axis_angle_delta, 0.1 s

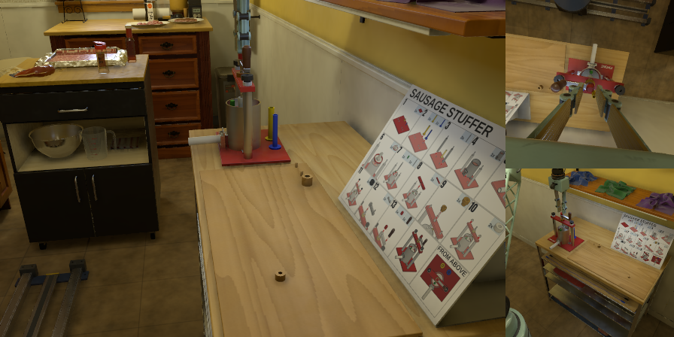R 831 318 1178, 1 0 -100, -1 100 0, 34. Base. Camera 656 -946 1378, 14 90 -41, 99 -16 -1

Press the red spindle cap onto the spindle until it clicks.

position: 0.0 0.0 0.4; rotation: -0.25 0.92 -0.31 0.1
base: 0.0 0.0 0.0
